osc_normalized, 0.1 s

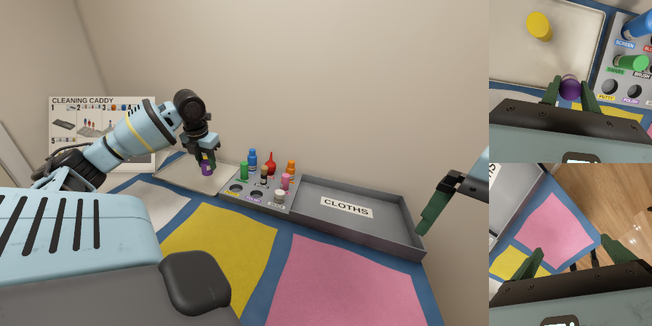R 498 19 203, 0 0 -100, 0 -100 0, 110. L 397 587 91, 19 11 -97, 49 -87 -1, 37. Base. Head 55 30. Camera 190 74 408, 50 71 -50, 82 -57 0

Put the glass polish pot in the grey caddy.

[0.000, 0.000, 0.000, 0.000, 0.000, 0.000, -1.00, 0.057, -0.106, -0.008, 0.000, 0.000, 0.000, 0.40, 0.000, 0.000, 0.000, 0.000, 0.000]
